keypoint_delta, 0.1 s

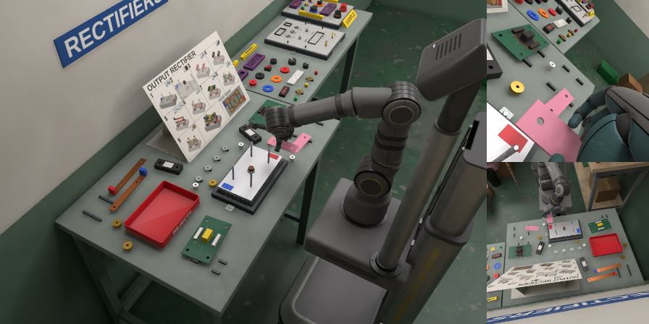R 126 913 988, -6 100 4, 51 0 86, 21, tips 13 15 91, 14 61 92, 6 37 54. Base. Camera 1032, 0 71 71, 100 0 0

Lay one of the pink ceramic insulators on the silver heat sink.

R500500499507500514491500488t500503499i501495499m500500500 B523550506
